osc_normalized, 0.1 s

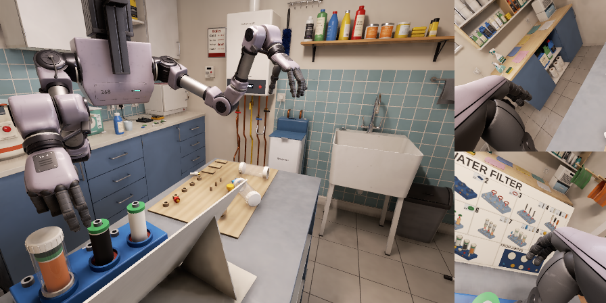R 651 -255 217, 0 12 -99, 100 -3 0, 65, tips 15 6 124, 24 87 126, 5 87 126, -11 40 66, -27 38 59. L 592 425 424, 0 0 -100, -100 0 0, 96, tips 15 12 123, 26 -105 124, 5 -106 125, -16 -106 122, -40 -102 103. Base. Camera 1157 -263 496, -75 58 -33, 61 79 1

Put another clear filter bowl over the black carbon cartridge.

[0.000, 0.000, 0.000, 0.000, 0.000, 0.000, -0.37, 0.000, 0.000, 0.000, 0.000, 0.000, 0.000, 0.000, 0.000, 0.000, 0.000, 0.000, 0.000, 0.000, 0.000, 0.000, 0.000, 0.000, 0.000, 0.000, 0.000, 0.000, -1.00, 0.000, 0.000, 0.000, 0.000, 0.000, 0.000, 0.000, 0.000, 0.000, 0.000, 0.000, 0.000, 0.000, 0.000, 0.000, -0.006, 0.007, 0.017]
